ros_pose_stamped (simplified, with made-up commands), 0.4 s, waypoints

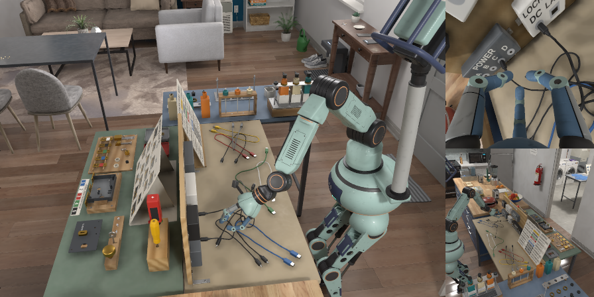R 598 271 969, 75 1 -66, -63 -31 -71, 27, tips 0 -22 146, 18 11 147, -18 11 147. Base. Camera 706 1237 1965, -9 -82 -57, -99 12 -2
pose: {position: {x: 0.5985, y: 0.2709, z: 0.9686}, orientation: {x: -0.740, y: 0.533, z: -0.329, w: 0.244}}
gripper: {position: 0.0267}
thumb: {thumb_x: 0.0000, thumb_y: -0.0216, thumb_z: 0.1464}
index: {index_x: 0.0183, index_y: 0.0107, index_z: 0.1469}
middle: {middle_x: -0.0184, middle_y: 0.0107, middle_z: 0.1467}
base: {forward: 0.0000, left: 0.0000, turn_left: 0.000}

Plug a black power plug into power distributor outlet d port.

pose: {position: {x: 0.5970, y: 0.2727, z: 0.9563}, orientation: {x: -0.822, y: 0.425, z: -0.334, w: 0.180}}
gripper: {position: 0.0268}
thumb: {thumb_x: 0.0000, thumb_y: -0.0217, thumb_z: 0.1463}
index: {index_x: 0.0183, index_y: 0.0108, index_z: 0.1468}
middle: {middle_x: -0.0184, middle_y: 0.0110, middle_z: 0.1467}
base: {forward: -0.0001, left: -0.0001, turn_left: 0.000}
